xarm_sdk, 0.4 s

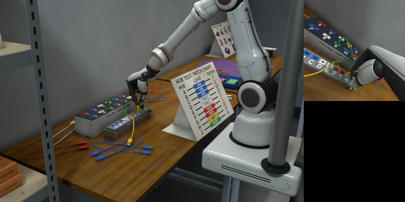R 649 -103 975, 3 -11 -99, 100 -8 4, 0, tips 22 54 176, 24 74 177, 9 64 90, -14 60 80, -31 59 73. Base. Camera -219 1150 1560, 50 -79 -36, -84 -54 1
arm.set_servo_cartesian([648.7, -102.7, 974.8, 177.8, 6.2, 85.0])
arm.set_gripper_position(0)
arm.move_thumb(21.9, 53.9, 175.8)
arm.move_index(24.3, 73.9, 177.3)
arm.move_middle(9.0, 63.6, 89.8)
arm.move_ring(-14.4, 60.0, 80.3)
arm.move_little(-31.1, 59.5, 72.5)
base.move(0.0, 0.0, 0.0)

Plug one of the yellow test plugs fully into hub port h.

arm.set_servo_cartesian([644.6, -103.0, 956.8, 178.4, 6.1, 85.1])
arm.set_gripper_position(1)
arm.move_thumb(24.7, 81.6, 164.9)
arm.move_index(28.5, 48.1, 165.4)
arm.move_middle(9.0, 64.2, 89.0)
arm.move_ring(-14.4, 61.4, 79.5)
arm.move_little(-30.3, 59.0, 72.7)
base.move(0.1, -0.1, 0.0)
